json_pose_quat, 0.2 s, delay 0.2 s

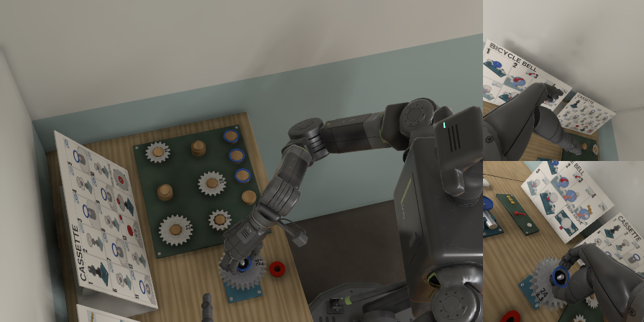R 431 -15 136, 2 1 -100, 81 58 2, 40, tips 16 18 124, 23 73 125, 6 74 125, -10 40 63, -21 39 57. L 554 217 415, 34 -88 -34, -80 -46 39, 96, tips 15 12 123, 21 -106 124, 4 -106 125, -13 -107 122, -28 -104 102. Base. Camera 468 662 1703, -2 -52 -85, -100 2 1
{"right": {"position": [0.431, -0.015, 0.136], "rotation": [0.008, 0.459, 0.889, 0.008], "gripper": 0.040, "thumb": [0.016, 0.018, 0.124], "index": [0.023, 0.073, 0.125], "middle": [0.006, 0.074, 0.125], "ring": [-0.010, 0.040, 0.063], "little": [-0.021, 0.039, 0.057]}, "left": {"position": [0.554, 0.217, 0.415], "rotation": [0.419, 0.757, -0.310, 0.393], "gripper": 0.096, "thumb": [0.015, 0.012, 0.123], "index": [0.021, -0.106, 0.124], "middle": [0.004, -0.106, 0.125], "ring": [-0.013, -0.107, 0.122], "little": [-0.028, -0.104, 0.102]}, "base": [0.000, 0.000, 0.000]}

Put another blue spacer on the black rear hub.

{"right": {"position": [0.432, -0.015, 0.133], "rotation": [0.011, 0.458, 0.889, -0.003], "gripper": 0.025, "thumb": [0.015, 0.022, 0.124], "index": [0.024, 0.072, 0.125]}, "left": {"rotation": [0.418, 0.758, -0.311, 0.393]}}
